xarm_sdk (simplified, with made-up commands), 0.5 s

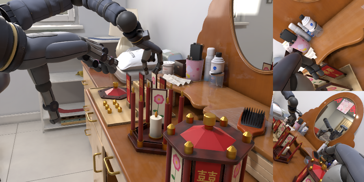R 401 -330 322, 34 37 -86, 58 64 50, 96, tips 15 -12 123, 21 106 124, 4 106 125, -13 107 122, -28 104 102. L 600 257 200, -1 12 -99, -90 -43 -4, 24, tips 15 -27 124, 24 -67 126, 6 -66 126, -10 -40 66, -21 -39 59. Base. Camera 464 -749 462, 7 94 -32, 100 -7 1
right.set_servo_cartesian([400.8, -330.3, 322.3, 149.8, -0.1, 138.0])
right.set_gripper_position(850)
right.move_thumb(15.0, -12.1, 123.1)
right.move_index(21.1, 105.7, 124.2)
right.move_middle(4.0, 106.3, 125.3)
right.move_ring(-12.5, 106.7, 121.6)
right.move_little(-28.1, 104.4, 102.2)
left.set_servo_cartesian([600.2, 257.1, 199.6, -177.6, 6.8, -64.5])
left.set_gripper_position(214)
left.move_thumb(15.2, -27.3, 124.4)
left.move_index(23.7, -66.7, 126.0)
left.move_middle(6.2, -66.2, 125.7)
left.move_ring(-9.8, -40.2, 66.0)
left.move_little(-21.1, -39.0, 59.4)
base.move(0.0, 0.0, 0.0)

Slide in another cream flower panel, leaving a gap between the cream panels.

right.set_servo_cartesian([401.1, -330.4, 322.1, 149.9, -0.1, 138.0])
right.move_thumb(14.9, -12.0, 123.1)
left.set_servo_cartesian([597.9, 278.4, 177.7, -179.8, 10.1, -76.1])
left.set_gripper_position(212)
left.move_thumb(14.4, -27.7, 124.5)
left.move_index(23.6, -66.8, 126.0)
left.move_middle(6.2, -66.3, 125.7)
left.move_ring(-9.8, -40.2, 65.8)
left.move_little(-20.8, -39.1, 59.5)
